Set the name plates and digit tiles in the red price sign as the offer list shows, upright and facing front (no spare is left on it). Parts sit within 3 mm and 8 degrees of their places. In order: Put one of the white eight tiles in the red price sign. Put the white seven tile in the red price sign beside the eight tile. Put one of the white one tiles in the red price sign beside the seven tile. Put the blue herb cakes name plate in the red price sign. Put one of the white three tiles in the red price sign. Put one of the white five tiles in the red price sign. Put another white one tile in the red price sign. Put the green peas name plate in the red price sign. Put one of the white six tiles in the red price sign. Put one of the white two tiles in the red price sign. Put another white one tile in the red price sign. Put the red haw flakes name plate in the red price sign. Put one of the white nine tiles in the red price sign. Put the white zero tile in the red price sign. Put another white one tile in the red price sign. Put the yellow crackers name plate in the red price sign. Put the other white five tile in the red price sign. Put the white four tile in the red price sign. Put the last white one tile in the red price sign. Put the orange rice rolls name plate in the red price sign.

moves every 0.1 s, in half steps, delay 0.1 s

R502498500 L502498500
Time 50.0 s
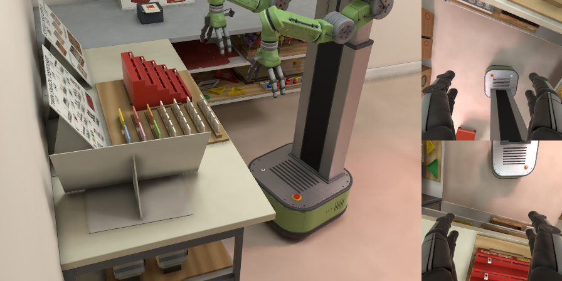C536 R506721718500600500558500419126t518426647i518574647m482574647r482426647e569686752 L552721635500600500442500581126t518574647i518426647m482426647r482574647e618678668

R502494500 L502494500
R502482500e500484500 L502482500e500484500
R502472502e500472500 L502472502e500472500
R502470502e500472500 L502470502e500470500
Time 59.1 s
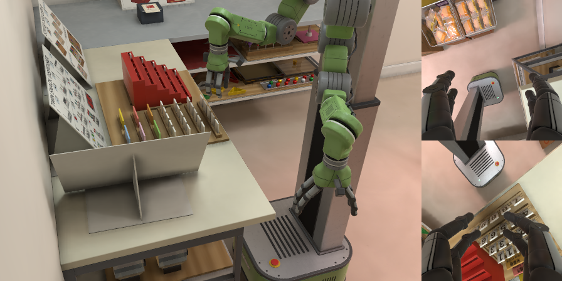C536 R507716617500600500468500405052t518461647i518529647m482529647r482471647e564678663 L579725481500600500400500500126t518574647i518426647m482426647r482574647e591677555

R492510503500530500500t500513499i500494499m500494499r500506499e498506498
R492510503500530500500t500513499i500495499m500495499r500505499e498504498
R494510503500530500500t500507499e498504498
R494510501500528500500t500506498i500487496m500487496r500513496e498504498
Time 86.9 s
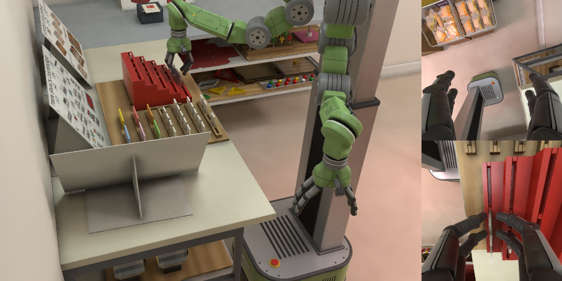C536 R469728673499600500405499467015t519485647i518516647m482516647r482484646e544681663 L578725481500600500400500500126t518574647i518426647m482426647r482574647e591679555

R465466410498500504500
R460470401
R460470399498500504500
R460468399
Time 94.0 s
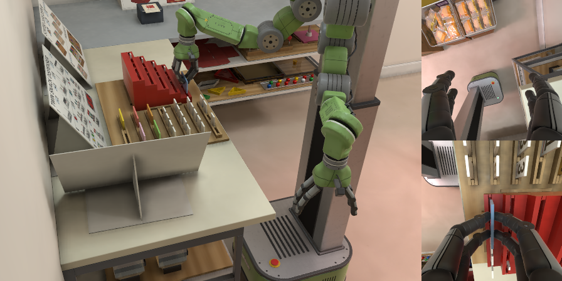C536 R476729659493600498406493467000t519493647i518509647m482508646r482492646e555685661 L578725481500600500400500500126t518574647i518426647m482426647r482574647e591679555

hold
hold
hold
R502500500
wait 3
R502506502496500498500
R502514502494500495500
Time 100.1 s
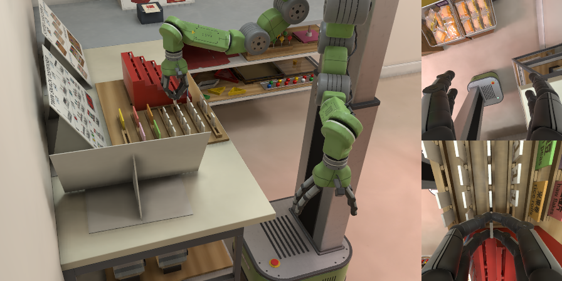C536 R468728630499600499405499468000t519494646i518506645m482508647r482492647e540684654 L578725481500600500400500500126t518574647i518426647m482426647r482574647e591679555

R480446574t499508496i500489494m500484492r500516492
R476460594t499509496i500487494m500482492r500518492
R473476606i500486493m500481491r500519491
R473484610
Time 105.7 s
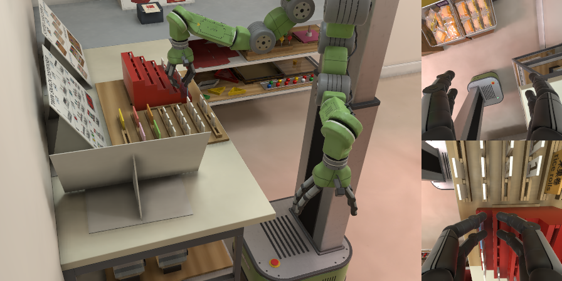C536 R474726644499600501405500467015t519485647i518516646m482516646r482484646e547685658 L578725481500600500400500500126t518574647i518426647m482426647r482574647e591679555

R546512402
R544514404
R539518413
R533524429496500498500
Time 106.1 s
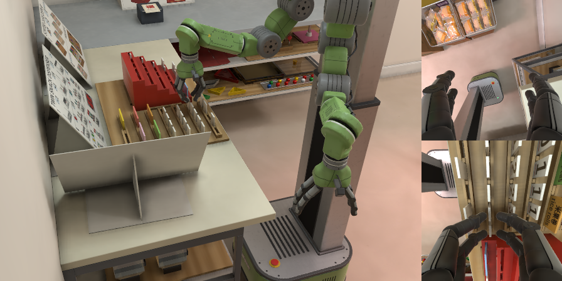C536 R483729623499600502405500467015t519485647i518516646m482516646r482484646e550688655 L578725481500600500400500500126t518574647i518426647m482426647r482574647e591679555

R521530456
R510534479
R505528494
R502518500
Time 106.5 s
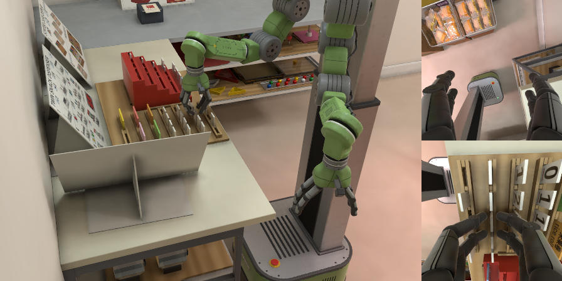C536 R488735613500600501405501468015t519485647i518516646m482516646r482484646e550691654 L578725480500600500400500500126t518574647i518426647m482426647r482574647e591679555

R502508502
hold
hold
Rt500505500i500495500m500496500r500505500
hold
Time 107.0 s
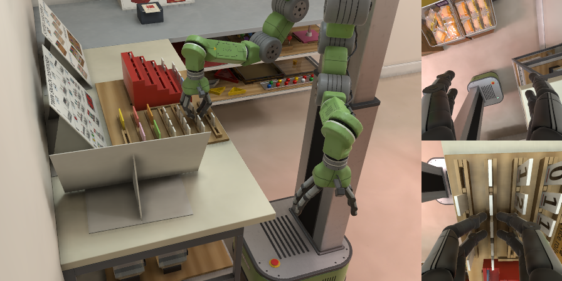C536 R488738612500600500405500467015t519485647i518516646m482516646r482484646e551692654 L578725481500600500400500500126t518574647i518426647m482426647r482574647e591679555

Rt500505500m500495500
Rt500505500i500495500m500495500r500505500
Rt500505500i500495500m500495500r500505500
Rt500505500i500495500m500495500r500505500
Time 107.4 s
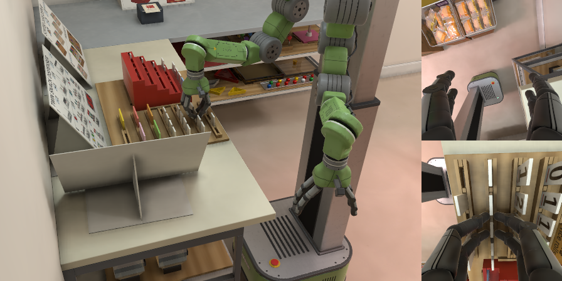C536 R488738612500600500405500467004t519490647i518511647m482512646r482489646e551692654 L578725481500600500400500500126t518574647i518426647m482426647r482574647e591679555

Rt500504500i500495500m500495500r500505500
Rt500502499i500496498m500495498r500505498
Rt500506497i500490495m500490495r500511495
Rt500510494i500485491m500484491r500516491
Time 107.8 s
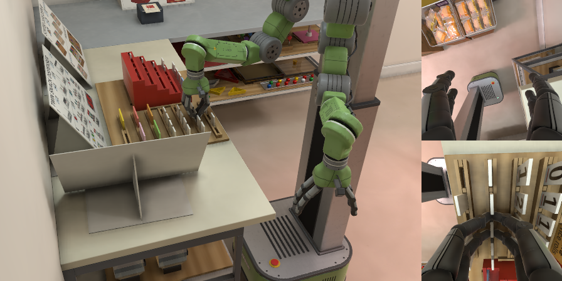C536 R488738612500600500405500467000t519495647i518507647m482509647r482491647e551692654 L578725481500600500400500500126t518574647i518426647m482426647r482574647e591679555

R502496502r500516491
R502486502
R502472502i500486493
R502456502
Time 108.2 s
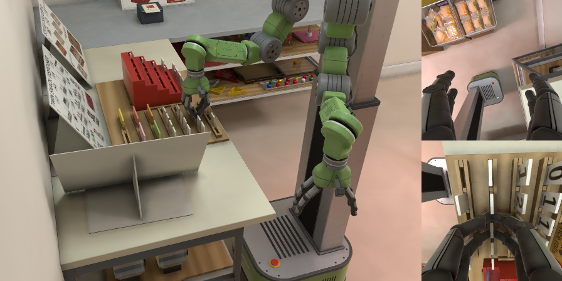C536 R488737612500600500405500467000t519495646i518506646m482508646r482492646e551692654 L578725481500600500400500500126t518574647i518426647m482426647r482574647e591679555

R500444502r500515493
R500438502
R497442510
R489450527
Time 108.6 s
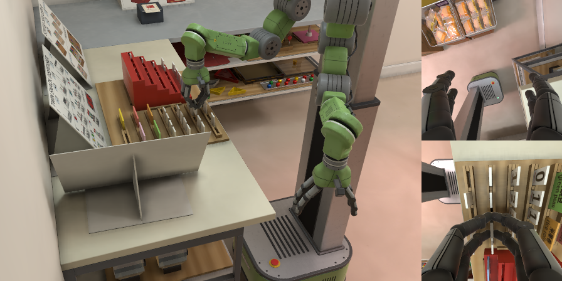C536 R488726612500600500405500467000t519495646i518506645m482508646r482492646e549687653 L578725481500600500400500500126t518574647i518426647m482426647r482574647e591679555

R479464550
R468480577
R458490594
R454494602
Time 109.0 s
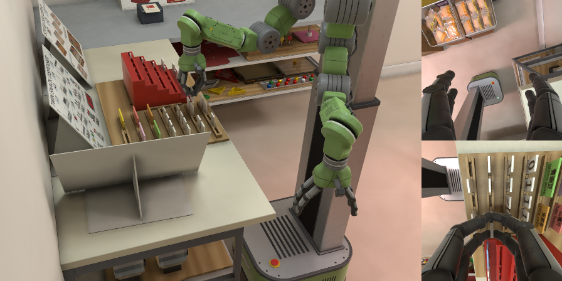C536 R484719622500600500405500467000t519495646i518506645m482508646r482492646e548682654 L578725480500600500400500500126t518574647i518426647m482426647r482574647e591679555

R453496604
R453496604
R453496604
R453496606502500502500
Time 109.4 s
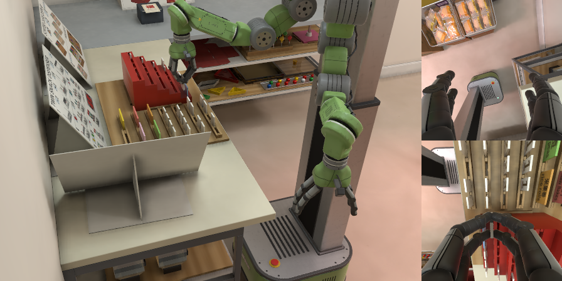C536 R475718640501600499405500467000t519495646i518506645m482508646r482492646e545680657 L578725481500600500400500500126t518574647i518426647m482426647r482574647e591679555

R453496604
R453496604
R454496602
R458500594
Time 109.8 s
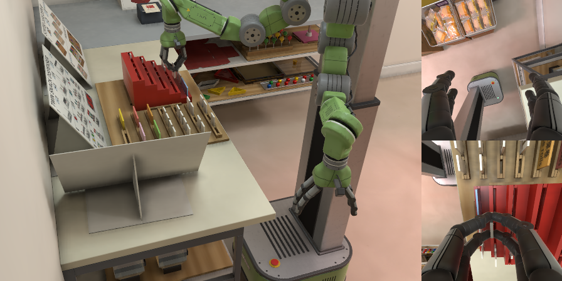C536 R464717664500600499405500467000t519495646i518506645m482508646r482492646e537678661 L578725481500600500400500500126t518574647i518426647m482426647r482574647e591679555

R466508579
R476518554
R487522529
R497520510
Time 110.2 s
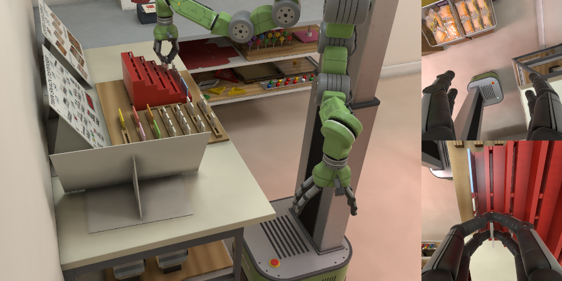C536 R457719680501600499405500468000t519495646i518506645m482508646r482492646e529678667 L578725481500600500400500500126t518574647i518426647m482426647r482574647e591679555

R502512502
hold
R502500500
hold
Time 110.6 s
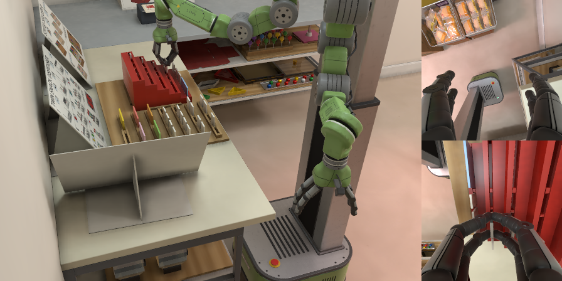C536 R456722681500600500405500467000t519495646i518506645m482508646r482492646e529679667 L578725481500600500400500500126t518574647i518426647m482426647r482574647e591679555

hold
R502506500
R502514500
R502522500
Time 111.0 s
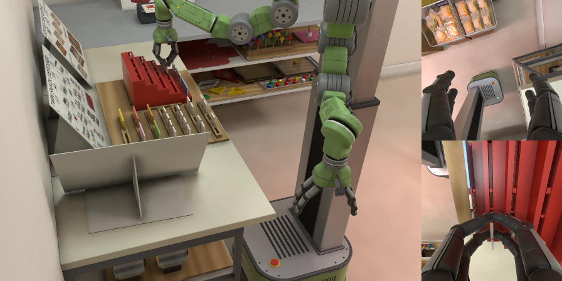C536 R456723681500600500405500467000t519495646i518506645m482508646r482492646e529680667 L578725481500600500400500500126t518574647i518426647m482426647r482574647e591679555

R502526500
R502524500
R502516500
R502508500
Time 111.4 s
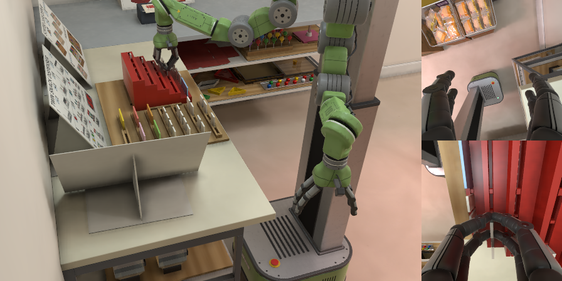C536 R456728681500600500405500467000t519495646i518506645m482508646r482492646e530682667 L578725481500600500400500500126t518574647i518426647m482426647r482574647e591679555

R502502502
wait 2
Rm500485493
Rt499504497i500492495m500490495r500510495
Rt499496500i500502499m500500499r500500499
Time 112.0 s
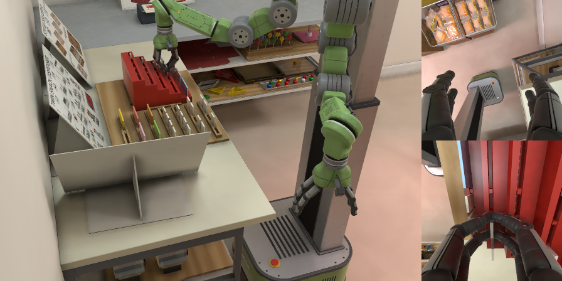C536 R456729681500600500405500467000t519495646i518506645m482508646r482492646e530683667 L578725481500600500400500500126t518574647i518426647m482426647r482574647e591679555

R502500500t499490501i500509501m500507501r500493501
Rt500490501i500510502m500508501r500492501
Ri500508502m500508501r500492501
Rm500504500r500496500
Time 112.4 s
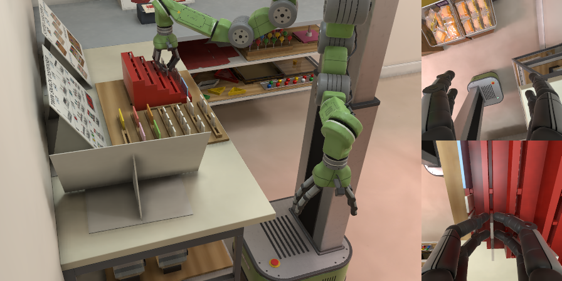C536 R456729681500600500405500467009t518487646i518512646m482513646r482488646e530683667 L578725481500600500400500500126t518574647i518426647m482426647r482574647e591679555

Rm500501500
R502496500
R502490500
R502480498
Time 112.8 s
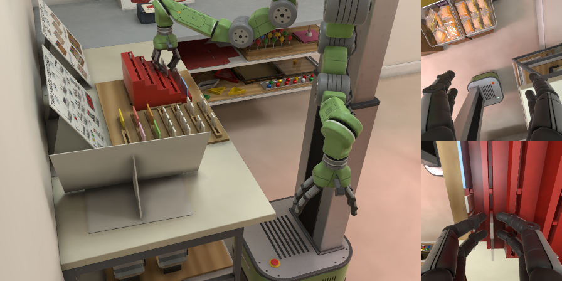C536 R456729681500600500405500467016t518484646i518516647m482516647r482484647e530683667 L578725481500600500400500500126t518574647i518426647m482426647r482574647e591679555

R503468488
R503460472
R504466442
R507474414
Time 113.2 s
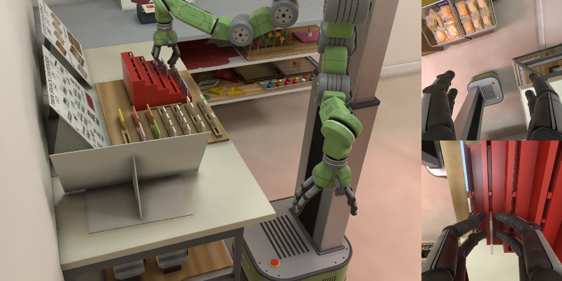C536 R456723678500600500405500467016t518484646i518516647m482516647r482484647e530681666 L578725481500600500400500500126t518574647i518426647m482426647r482574647e591679555

R508482396
R509486388e503492468
R508488384
R507486386
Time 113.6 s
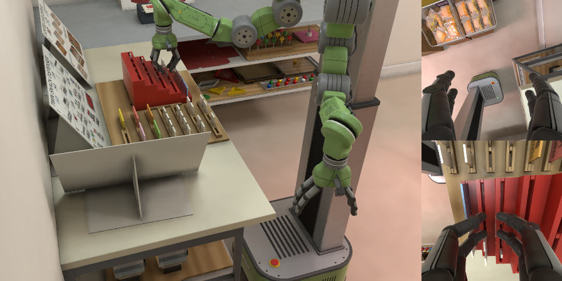C536 R457719658500600500405500467016t518484646i518516647m482516647r482484647e531680660 L578725481500600500400500500126t518574647i518426647m482426647r482574647e591679555

R507494390
R507504392e491498465 Le500502500
R508526398
R507546406
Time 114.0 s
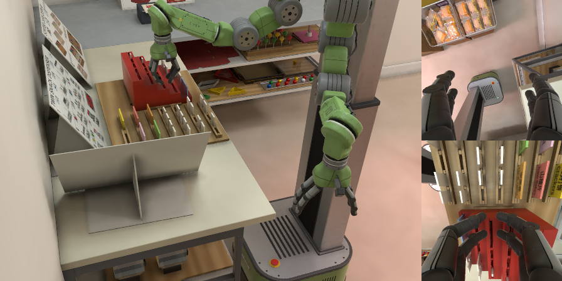C536 R458718635500600501405500468016t518484646i518516647m482516647r482484647e530679653 L578725481500600500400500500126t518574647i518426647m482426647r482574647e591679555

R506560418
R505564432
R504560456
R504552480
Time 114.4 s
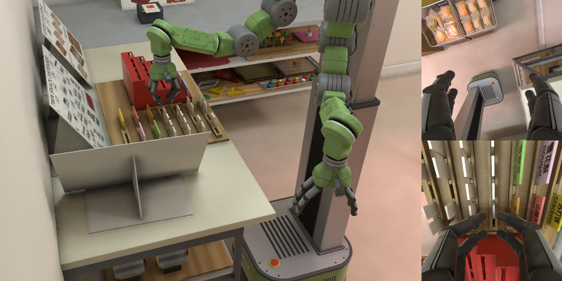C536 R459729617500600501405501467016t518484646i518516647m482516647r482484647e528683647 L578725481500600500400500500126t518574647i518426647m482426647r482574647e591679555

R503538494
R500524502
hold
R502502504
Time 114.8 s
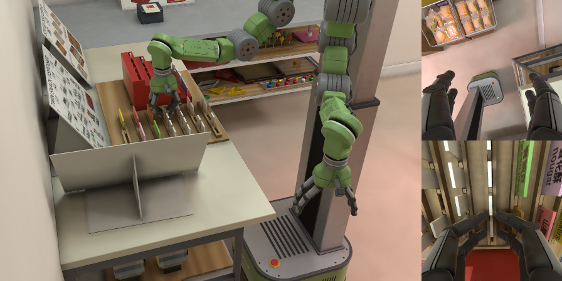C536 R460738614500600500405500467016t518484646i518516647m482516647r482484647e529686646 L578725481500600500400500500126t518574647i518426647m482426647r482574647e591679555

hold
hold
Rt500503500i500497500m500497500r500503500
Rt500505500i500495500m500495500r500505500
Ri500495500m500495500
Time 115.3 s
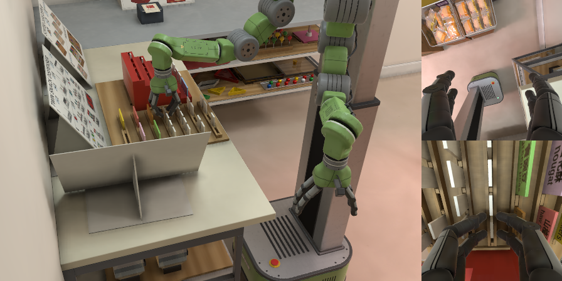C536 R460738614500600500405500467015t518484646i518515647m482516647r482484646e529687646 L578725481500600500400500500126t518574647i518426647m482426647r482574647e591679555

Rt500505500i500495500m500495500r500505500
Rt500505500i500494500m500495500r500505500
Rt500505500m500495500r500505500
Rt500505500i500495500m500495500r500505500
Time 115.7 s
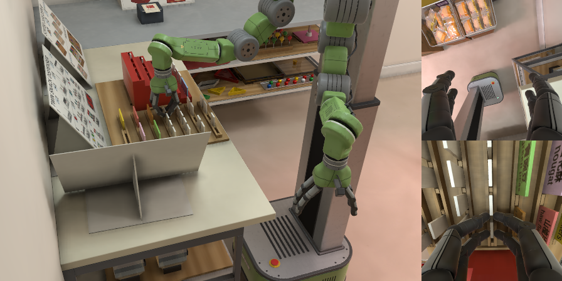C536 R460738614500600500405500467004t518490647i518510647m482511647r482489647e529687646 L578725481500600500400500500126t518574647i518426647m482426647r482574647e591679555

Rt500501499i500496498m500496498r500504498
Rt500505497i500491495m500490495r500510495
Rt500509495i500485492m500484492r500516492
R500498502i500486492m500483491r500516491
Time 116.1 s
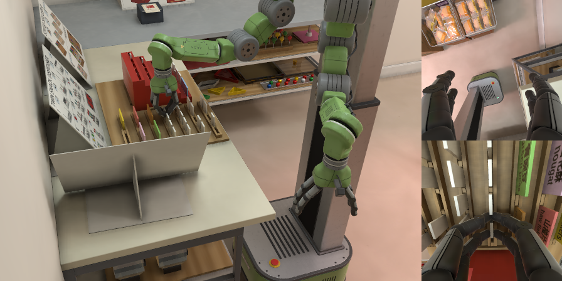C536 R460738614500600500405500467000t519494646i518505646m482509647r482491647e529687646 L578725481500600500400500500126t518574647i518426647m482426647r482574647e591679555

R500490502m500484492r500516492
R502480502
R502462502t500509495i500486493
R502448504
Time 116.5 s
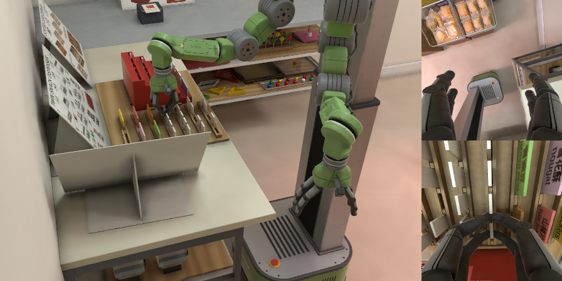C536 R460737614500600500405500467000t519494646i518505645m482508646r482492646e529686646 L578725481500600500400500500126t518574647i518426647m482426647r482574647e591679555

R500440520
R500438538
R502438562
R502440585
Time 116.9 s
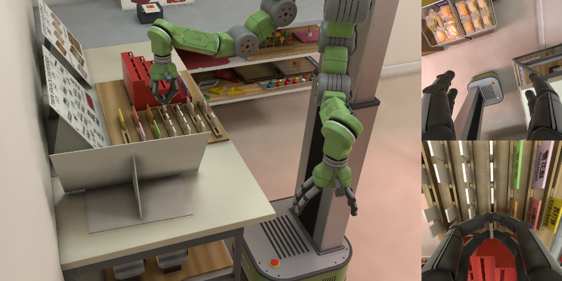C536 R460725618499600500405499467000t519494645i518505645m482508646r482492646e529683647 L578725481500600500400500500126t518574647i518426647m482426647r482574647e591679555

R500450599
R500462604
R501482611
R501500615
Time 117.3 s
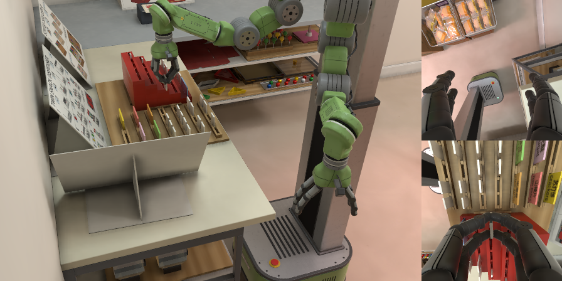C536 R460714636499600499405499467000t519494645i518505645m482508646r482492646e531678653 L579725481500600500400500500126t518574647i518426647m482426647r482574647e591679555

R501514615
R501522611
R502530599
R502532583
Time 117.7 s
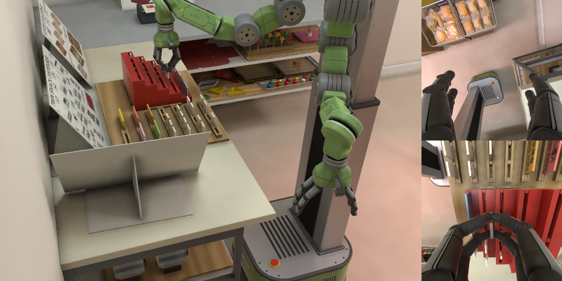C536 R460716659500600499405499467000t519494645i518505645m482508646r482492646e533678660 L578725481500600500400500500126t518574647i518426647m482426647r482574647e591679555

R501526552
R501518528
hold
R502502504
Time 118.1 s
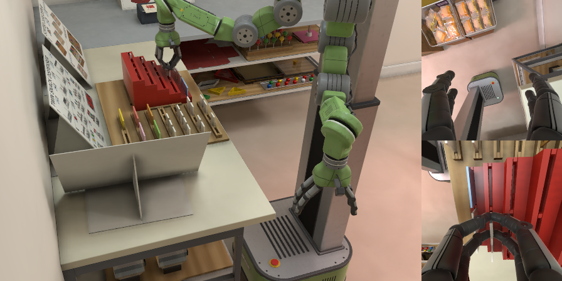C536 R459722671500600499405500467000t519494645i518505645m482508646r482492646e533681664 L578725481500600500400500500126t518574647i518426647m482426647r482574647e591679555

R502500500
hold
hold
hold
R500504500500504500500
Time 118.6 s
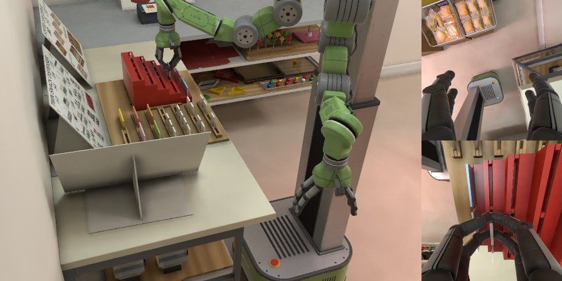C536 R460722671500600500405500467000t519494645i518505645m482508646r482492646e533681664 L578725481500600500400500500126t518574647i518426647m482426647r482574647e591679555

R500512500500506500500
R500520500
R502526500500502500500
R502522500
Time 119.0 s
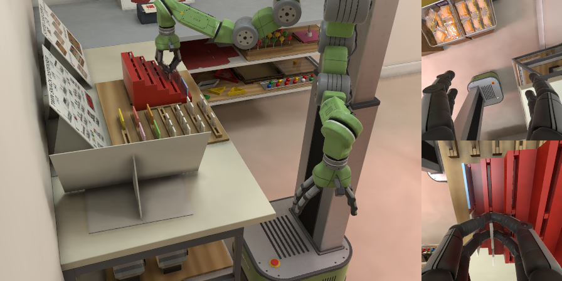C536 R459725671500600500405500470000t519494645i518505645m482508646r482492646e533682664 L578725481500600500400500500126t518574647i518426647m482426647r482574647e591679555

R502516502
R502508502
hold
hold
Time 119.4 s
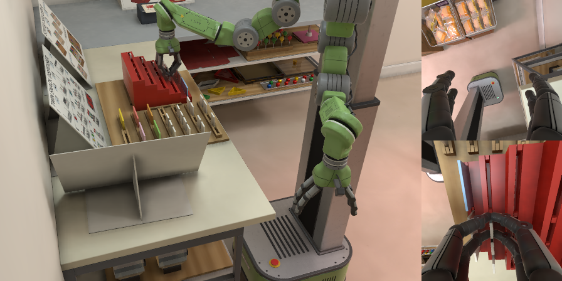C536 R459729671500600500404500470000t519494645i518505645m482508646r482492646e534684663 L578725481500600500400500500126t518574647i518426647m482426647r482574647e591679555

hold
Rt500508496i500488494m500486493r500513493
Rt500501499i500497498m500495497r500505497
Rt500493501i500507501m500505500r500496500
Rt500491501i500511501m500508501r500493501
Rm500509501r500492501
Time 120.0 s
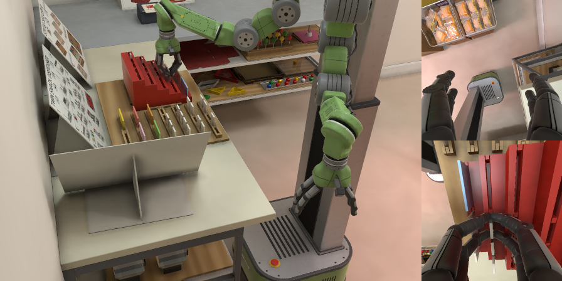C536 R459729671500600500404500470000t519491646i518507645m482510646r482490646e534684663 L578725481500600500400500500126t518574647i518426647m482426647r482574647e591679555

Ri500507501m500506501
Rm500502500r500498500
hold
R502494500
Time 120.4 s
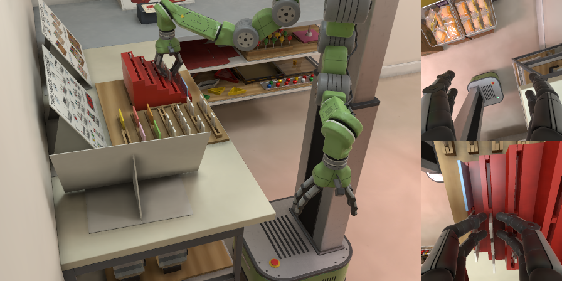C536 R459729671500600500404500470015t519484647i518516647m482516647r482484647e534684663 L578725481500600500400500500126t518574647i518426647m482426647r482574647e591679555

R502486500
R502474498
R501462492
R501458472
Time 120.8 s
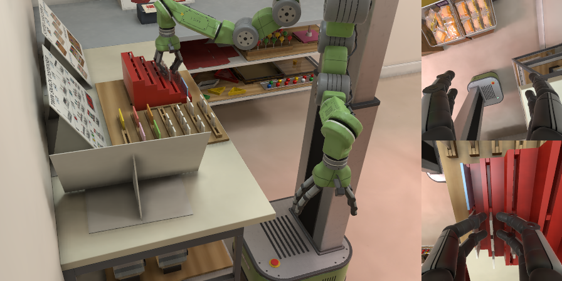C536 R459725671500600500404500470015t519484647i518516647m482516647r482484647e533683663 L578725481500600500400500500126t518574647i518426647m482426647r482574647e591679555

R499464446
R498476419e496482478 Le500502500
R496488401500498500500e491486471
R497492391e487494469
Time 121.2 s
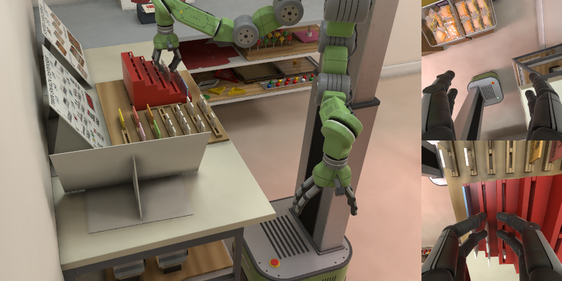C536 R459719658500600500405500470015t519484647i518516647m482516647r482484647e532680661 L578725481500600500400500500126t518574647i518426647m482426647r482574647e591679555

R497496389e485498466
R497496389
R497504389498498500500
R497512389
